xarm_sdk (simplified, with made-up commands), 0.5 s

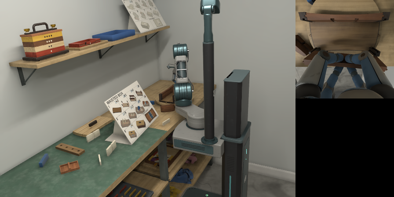R 382 -453 148, 0 0 -100, -72 -69 0, 20, tips 0 -18 156, 15 0 155, 0 21 157, -17 0 156. Base. Camera -485 1410 817, 50 -79 -35, -86 -51 -9
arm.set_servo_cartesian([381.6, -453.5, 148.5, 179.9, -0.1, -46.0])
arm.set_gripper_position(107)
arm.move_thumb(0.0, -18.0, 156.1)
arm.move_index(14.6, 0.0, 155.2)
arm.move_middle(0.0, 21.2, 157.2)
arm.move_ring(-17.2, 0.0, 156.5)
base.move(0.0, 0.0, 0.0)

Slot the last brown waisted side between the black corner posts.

arm.set_servo_cartesian([385.8, -450.1, 145.4, 178.8, 2.6, -40.4])
arm.set_gripper_position(29)
arm.move_thumb(0.0, 11.6, 137.2)
arm.move_index(-23.3, 0.0, 123.6)
arm.move_middle(0.0, -23.3, 123.4)
arm.move_ring(23.6, 0.0, 122.6)
